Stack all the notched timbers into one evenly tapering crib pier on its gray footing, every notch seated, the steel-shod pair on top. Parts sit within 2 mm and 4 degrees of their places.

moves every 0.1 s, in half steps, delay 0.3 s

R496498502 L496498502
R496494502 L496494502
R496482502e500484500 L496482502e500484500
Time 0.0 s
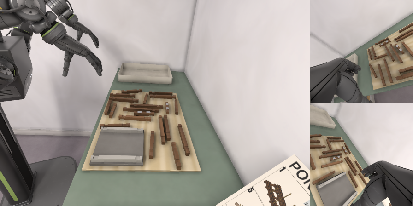C531 R449552375500600500591500541081t513490603i518589604m503590605r489590602l476588586e373529319 L419556472500600500409500459080t513510603i518411604m503410605r489410602l476412586e344503517

R498464500e500466500 L498466500e502466500
R498446500e502450500 L498448500e502450500
R496432502e502442502 L498434500e500444500
R496434502e502442502 L496434502e498444500
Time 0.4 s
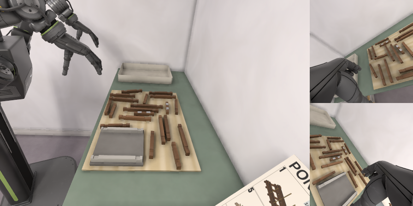C531 R449550375500600500591500541081t513490603i518589604m503590605r489590602l476588586e373527319 L419554472500600500409500459080t513510603i518411604m503410605r489410602l476412586e344501517

R496440502e500444502 L496440502e500446500
R498444502e500446500 L496444502e500446500
R498446502e500446500 L498446502e500446500
R498446502e502446500 L498446502e500446500
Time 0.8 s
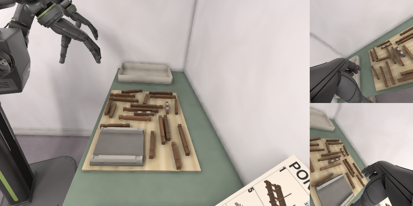C531 R449539375500600500591500541081t513490603i518589604m503590605r489590602l476588586e373517319 L418543472500600500409500459080t513510603i518411604m503410605r489410602l476412586e344492517

R496446502e500448500 L498448502e502446500
R496454502e500450498 L496454502e502446500
R496468500e500462496 L496470502e504458500
hold
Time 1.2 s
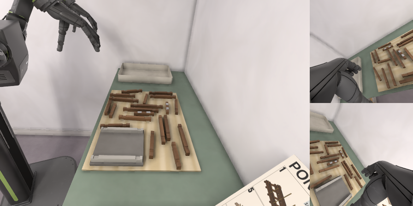C531 R449531375500600500591500541081t513490603i518589604m503590605r489590602l476588586e373508319 L419535472500600500409500459080t513510603i518411604m503410605r489410602l476412586e344483517

hold
hold
hold
hold
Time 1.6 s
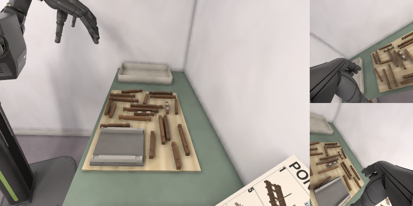C531 R449527375500600500591500541081t513490603i518589604m503590605r489590602l476588586e373504319 L418531472500600500409500459080t513510603i518411604m503410605r489410602l476412586e344478517

B501500498
R496498502 B507498490
B517495477
B528491463
B536488450
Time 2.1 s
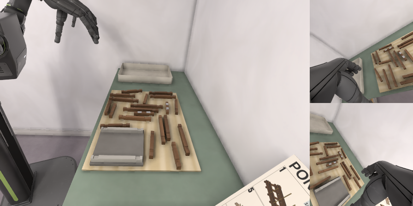C531 R449527374500600500592500540081t513490603i518589604m503590605r489590602l476588586e373504318 L419531471500600500408500460080t513510603i518411604m503410605r489410602l476412586e346478517

B544486440
B549484433
B552482428
B552481426
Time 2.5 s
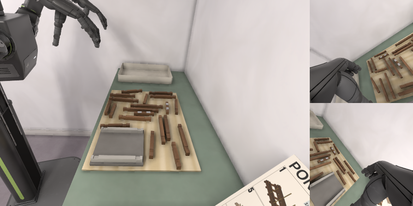C531 R456527359500600500596500527081t513490603i518589604m503590605r489590602l476588586e373504314 L441531459500600500404500473080t513510603i518411604m503410605r489410602l476412586e374478514

B551482428
B548483433
B543485441
B536488451
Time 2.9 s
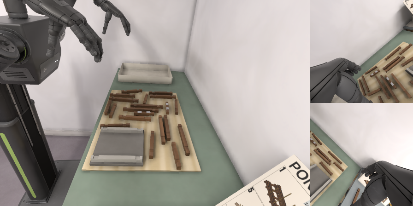C531 R463527333500600500600500505081t513490603i518589604m503590605r489590602l476588586e371504308 L470531434500600500400500495080t513510603i518411604m503410605r489410602l476412586e416478503

B526492464
B516496478
B506498491
hold
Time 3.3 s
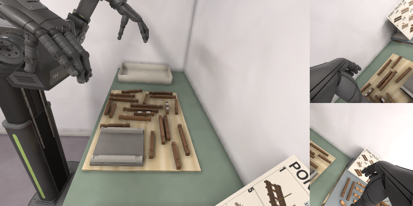C531 R465528314500600501599501490081t513490603i518589604m503590605r489590602l476588586e369504304 L486531413500600501401499510080t513510603i518411604m503410605r489410602l476412586e443478490

hold
hold
hold
hold
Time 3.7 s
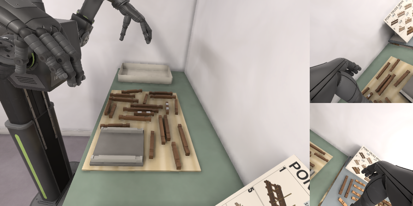C531 R463527313500600500599500488081t513490603i518589604m503590605r489590602l476588586e369504303 L486531411500600500401500512080t513510603i518411604m503410605r489410602l476412586e446478488

hold
hold
hold
hold
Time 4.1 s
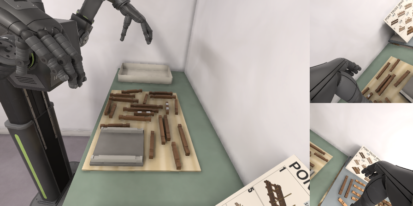C531 R464527312500600500599500488081t513490603i518589604m503590605r489590602l476588586e369504303 L487531411500600501401500512080t513510603i518411604m503410605r489410602l476412586e446478488

hold
hold
R500500500
R500508494504504498500
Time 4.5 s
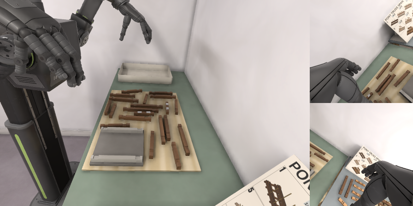C531 R463527312500600500599500488081t513490603i518589604m503590605r489590602l476588586e369504303 L487531411500600500401500512080t513510603i518411604m503410605r489410602l476412586e446478488

R505522482510510497500e505528482
R514544469516516495500e512550469
R526568457524520495500e521574455
R543596456530524496500e535594448
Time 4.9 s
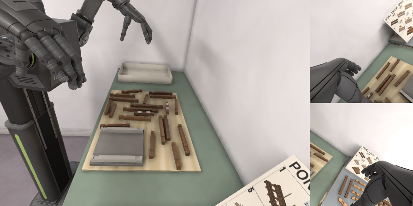C531 R464528311500600502599500486081t513490603i518589604m503590605r489590602l476588586e369505302 L487531411500600500401500512080t513510603i518411604m503410605r489410602l476412586e446478488

R562622467534526498500e555612443
R583644491536526500500e573622446
R603660526534522504500e601632450
R622668569530514506500
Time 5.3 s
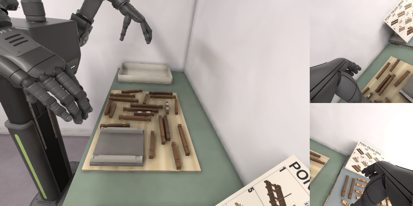C531 R470542304504598518597501474081t513490603i518589604m503590605r489590602l476588586e374519294 L487531411500600500401500512080t513510603i518411604m503410605r489410602l476412586e446478488

R636666616522506505500e657620481
R641658658512498505500e676600502
R637640694502492502500e691574525
R624616719490484497500e700542547
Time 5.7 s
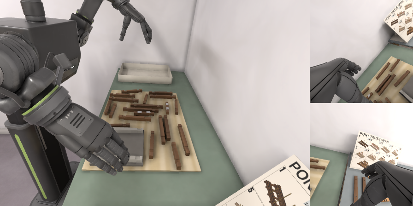C531 R489569312503593535593510466081t513490603i518589604m503590605r489590602l476588586e393540288 L487531411500600501401500512080t513510603i518411604m503410605r489410602l476412586e446478488

R605592730478478491500e697516567
R581574725471472482500e684488583
R560558708467470476500e667464596
R544544683464468472500e643448598
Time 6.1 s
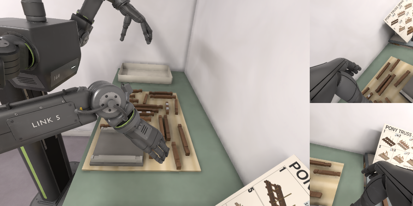C531 R510590344500594534595510472081t513490603i518589604m503590605r489590602l476588586e424550294 L487531411500600501401500512080t513510603i518411604m503410605r489410602l476412586e446478488

R529534652464468470500e620442603
R521524621466470472500e597440598
R513518593471474474500e573444586
R508512567477478479500e552452569
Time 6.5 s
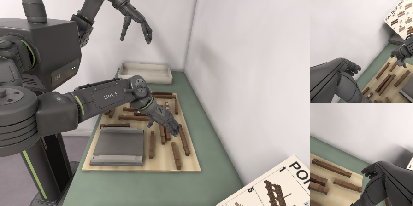C531 R519599375509598516599493489081t513490603i518589604m503590605r489590602l476588586e449543309 L487531411500600500401500512080t513510603i518411604m503410605r489410602l476412586e446478488

R505508544483484483500e535466552
R503504524489490489500e518478529
hold
hold
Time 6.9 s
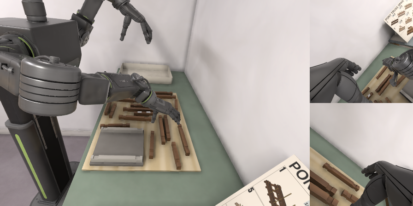C531 R522602387520598503598480504081t513490603i518589604m503590605r489590602l476588586e459535321 L487531411500600501401500512080t513510603i518411604m503410605r489410602l476412586e446477488

R498498502
hold
hold
hold
hold
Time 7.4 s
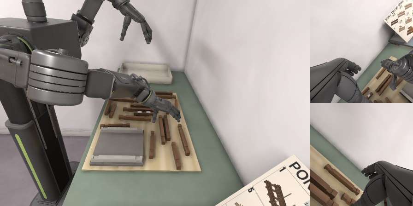C531 R522602389522598501597478506081t513490603i518589604m503590605r489590602l476588586e460534323 L487531411500600500401500512080t513510603i518411604m503410605r489410602l476412586e446478488

R496496502
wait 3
R498524502t500501501i500499501m500498500r500498500l500499501
R498550500t500507501i500493501m500493500r500493500l500495503
R498584500500498500500t500511501i500488501m500488500r500488500l500491504e511556511
R498602500t500515501i500490500m500488500r500488500l501491504e511566515
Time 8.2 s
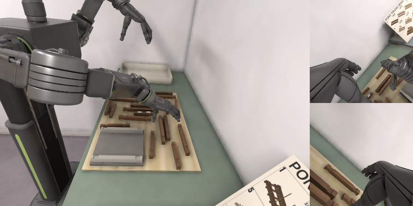C531 R522602389522597501597478506081t513490603i518589604m503590605r489590602l476588586e460534323 L487531411500600500401500512080t513510603i518411604m503410605r489410602l476412586e446478488

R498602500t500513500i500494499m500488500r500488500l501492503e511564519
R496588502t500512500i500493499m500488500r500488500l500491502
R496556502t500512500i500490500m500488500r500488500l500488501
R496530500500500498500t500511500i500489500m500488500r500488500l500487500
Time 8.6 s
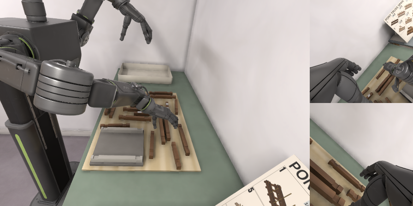C531 R522615389522598501597478507061t513503605i518576606m503577605r490577602l477579590e462544325 L487531411500600500401500512080t513510603i518411604m503410605r489410602l476412586e446478488

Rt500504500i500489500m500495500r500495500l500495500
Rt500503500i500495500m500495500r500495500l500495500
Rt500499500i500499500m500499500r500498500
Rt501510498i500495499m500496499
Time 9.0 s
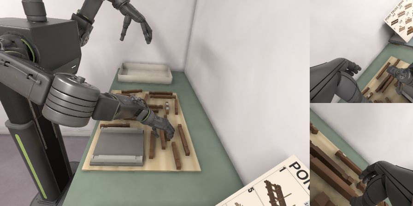C531 R522625389522597502597478507035t513516605i518565606m503562605r490562602l477564592e462549326 L487531411500600500401500512080t513510603i518411604m503410605r489410602l476412586e446477488

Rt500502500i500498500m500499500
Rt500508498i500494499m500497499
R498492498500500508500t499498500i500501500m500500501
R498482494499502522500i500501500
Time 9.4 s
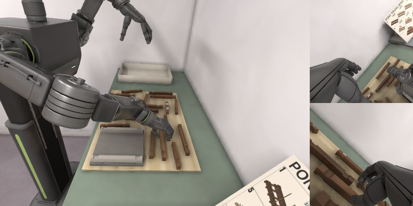C531 R522625389523597502597477507026t513521604i518559605m503559605r490560602l477561592e462549326 L487531411500600500401500512080t513510603i518411604m503410605r489410602l476412586e446478488

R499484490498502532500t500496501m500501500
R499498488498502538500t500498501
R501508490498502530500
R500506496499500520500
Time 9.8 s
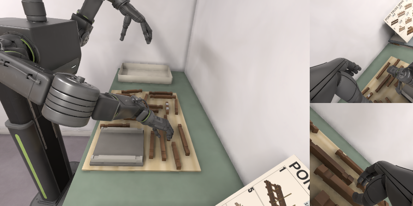C531 R522624388516599501598484507025t512521604i518559605m503559606r490560602l477561592e463545327 L487531411500600500401500512080t513510603i518411604m503410605r489410602l476412586e446477488

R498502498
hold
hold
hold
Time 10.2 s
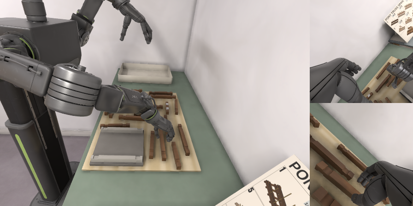C531 R521625386500600500600500506027t512519605i518559605m503559605r490560602l477561592e464542329 L487531411500600500401500512080t513510603i518411604m503410605r489410602l476412586e446477488

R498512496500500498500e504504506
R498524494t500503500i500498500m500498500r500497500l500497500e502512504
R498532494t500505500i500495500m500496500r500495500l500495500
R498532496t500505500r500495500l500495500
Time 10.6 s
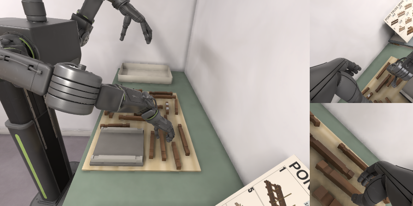C531 R521625386500600500600500506027t512519605i518559605m503559605r490560602l477561592e464542329 L487531411500600500401500512080t513510603i518411604m503410605r489410602l476412586e446478488

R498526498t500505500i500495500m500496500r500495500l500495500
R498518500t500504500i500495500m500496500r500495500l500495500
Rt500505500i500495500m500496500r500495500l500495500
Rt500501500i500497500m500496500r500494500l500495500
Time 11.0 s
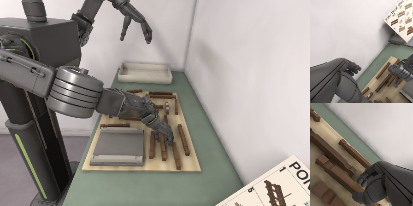C531 R521630385500600500600500506017t513525605i518554605m503555605r490554602l477556592e464545329 L487531411500600500401500512080t513510603i518411604m503410605r489410602l476412586e446478488

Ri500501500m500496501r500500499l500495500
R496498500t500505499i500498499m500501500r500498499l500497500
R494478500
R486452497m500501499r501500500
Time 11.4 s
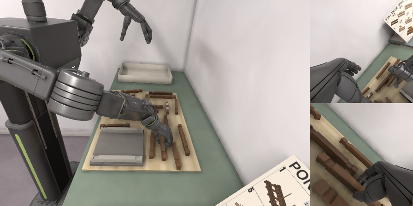C531 R521631385500600500600500506014t512525605i518551606m503551605r489550603l477549592e464546329 L487531411500600500401500512080t513510603i518411604m503410605r489410602l476412586e446478488

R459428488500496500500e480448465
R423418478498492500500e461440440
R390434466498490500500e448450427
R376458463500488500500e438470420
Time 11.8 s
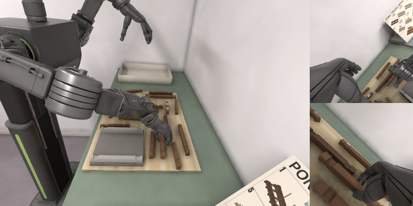C531 R519626385500600500600500507014t513526605i518552605m503553605r490551602l477548592e463542327 L487531411500600500401500512080t513510603i518411604m503410605r489410602l476412586e446478488

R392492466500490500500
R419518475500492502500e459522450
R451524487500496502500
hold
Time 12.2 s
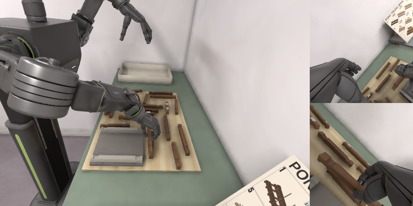C531 R502617379501600500599499513014t513526605i518552605m503553605r490552602l477548592e454536314 L487531411500600500401500512080t513510603i518411604m503410605r489410602l476412586e446478488

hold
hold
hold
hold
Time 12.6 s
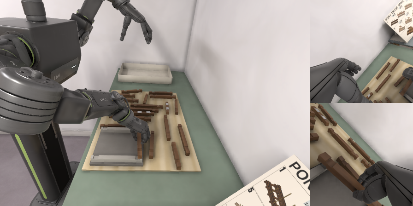C531 R496621377501600500599499514014t513526605i518552605m503553605r490552602l477548592e451540311 L487531411500600500401500512080t513510603i518411604m503410605r489410602l476412586e446478488

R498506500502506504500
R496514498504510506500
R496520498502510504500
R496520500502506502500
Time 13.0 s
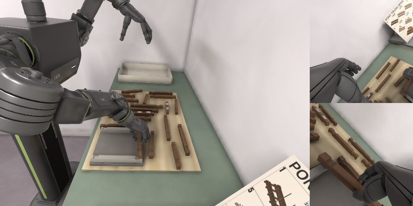C531 R496621377500600500599500514014t513526605i518552605m503553605r490552602l477548592e451540311 L487531411500600500401500512080t513510603i518411604m503410605r489410602l476412586e446477488

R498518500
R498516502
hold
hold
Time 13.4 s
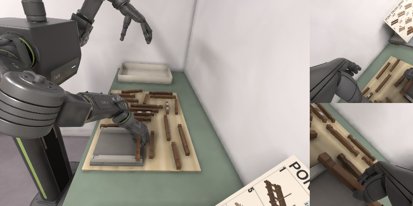C531 R496624377498600501600502509014t513526605i518552605m503553605r490552602l477548592e451543311 L487531411500600500401500512080t513510603i518411604m503410605r489410602l476412586e446477488

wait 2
Rt501502499i500498500
Rt500499500i500499500
Ri500501500m500501500r500501500l500501500
Rt500498500i500502500m500502500r500502500l500502500
R498496500t500498500i500503500m500503500r500503500l500503500
R498490502t500497500i500503500m500504500r500504500l500504500
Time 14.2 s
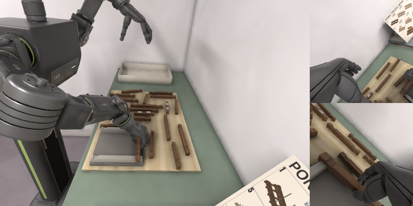C531 R496626377498600502600502509016t513525605i518553606m503553605r490552602l477549592e451543312 L487531411500600500401500512080t513510603i518411604m503410605r489410602l476412586e446477488

R497472512500494500500t500493500i500506500m500506500r500507500l500508500
R498454530500484500500t500498500i500501500m500501500r500502500l500507500
R502442562498464500500r499500500l500505500e523450525
R505444594498444498500e537444546
R507456619500430498500t500502499
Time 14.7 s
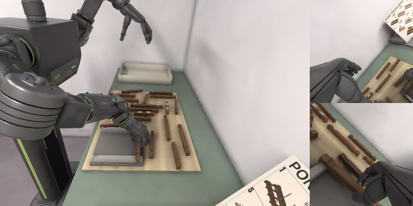C531 R496622378498600502599502512026t513520605i518558606m503559605r490558602l477556592e451541312 L487531411500600500401500512080t513510603i518411604m503410605r489410602l476412586e446477488

R509470631500422498500
R508482635500420498500
R508492637500418498500e556458611
R508500637502418498500e553452631
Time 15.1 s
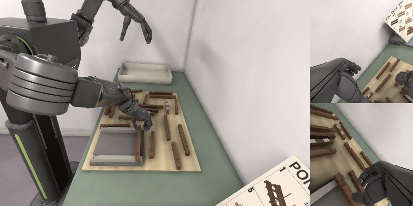C531 R497615395498600500589502545022t513522604i518556606m503557605r489557602l477558592e458534321 L487531411500600500401500512080t513510603i518411604m503410605r489410602l476412586e446478488

R506506635502418498500e546454645
R509510625502424498500e536470640
R511512617502432496500e530526600
R512518611504436496500e527594560
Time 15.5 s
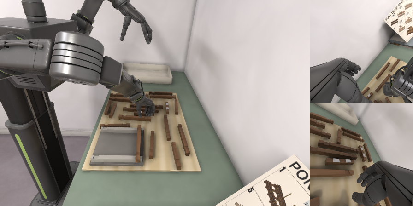C531 R498615417498600499559502580021t513523604i518556606m503557605r489557602l477558592e467526341 L487531411500600501401500512080t513510603i518411604m503410605r489410602l476412586e446478488

R510526611504434498500e522640543 Le504502500
R504536602504436500500
R501544584504446500500
R498544562504462500500
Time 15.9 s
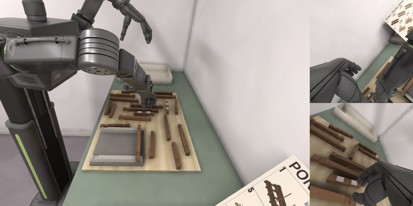C531 R500618436500600498525502597021t513523604i518556606m503557605r489557602l477558592e472536354 L487531412500600500401500512080t513510603i518411604m503410605r489410602l476412586e446478488

R498532534
R497516514502490498500
hold
hold
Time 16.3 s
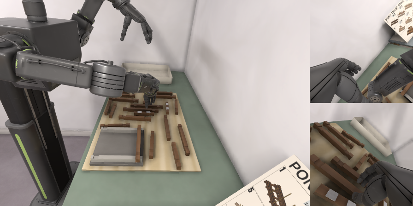C531 R501624448500600500500500600021t513523604i518556606m503557605r489557602l477558592e472553363 L487531412500600500401500512080t513510603i518411604m503410605r489410602l476412586e446478488

R498500498500500500500
hold
hold
hold
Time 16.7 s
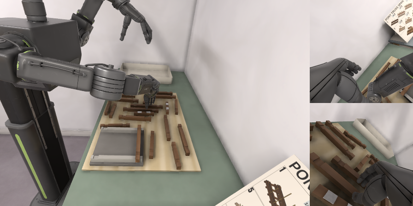C531 R501625448500600500498500600021t513523604i518556606m503557605r489557602l477558592e472554363 L487531411500600500401500512080t513510603i518411604m503410605r489410602l476412586e446478488

hold
hold
R496498498
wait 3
R498516498
R498534496t500501500i500496499m500498500r500497500l500497500
R498540498t500504500i500494499m500495500r500494500l500495500
R498532498i500494500l500495500
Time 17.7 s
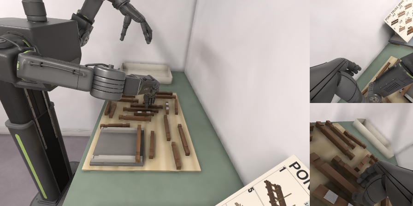C531 R501625448500600500498500600021t513523604i518556606m503557605r489557602l477558592e472554363 L487531411500600500401500512080t513510603i518411604m503410605r489410602l476412586e446478488

R498518498m500495500r500494500l501495500
Rt500498500i500501500m500495500r500494500l500495500
Rm500495500r500499500l500495500
Rt500503499i500497499m500500499r500498499l500496500
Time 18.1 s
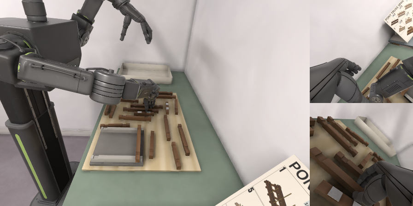C531 R501631448500600500498500600014t513525604i518551606m503552605r489551602l476553592e471559364 L487531411500600500401500512080t513510603i518411604m503410605r489410602l476412586e446478488

Rt500507499i500495500r500498499
R498496500m500502500r500499499
R498474500m500499500
R494450496500496500500t500505499i500497499m500499500r501499500e507466488
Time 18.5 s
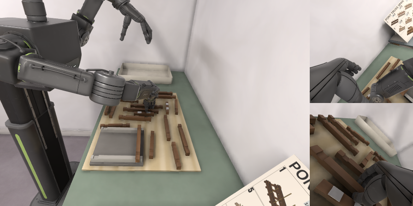C531 R501632448500600500498500600014t513523604i518550605m503550605r489549602l477548592e471559364 L487531412500600500401500512080t513510603i518411604m503410605r489410602l476412586e446478488

R478430473500478500500r501499500e506460462
R457424443500458500500e502464436
R439432418500438500500e495480420
R427448402500424502500e489490417
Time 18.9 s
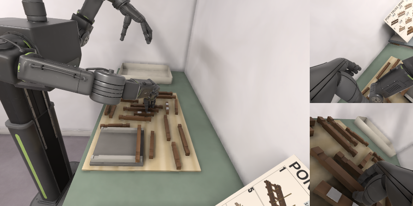C531 R501627447500600500497500600013t513524604i518550606m503550605r489549602l477547592e471555362 L487531412500600500401500512080t513510603i518411604m503410605r489410602l476412586e446478488

R422462393500418502500
R420474391500414502500
R418480391500414502500
R420484393500414502500e481498441
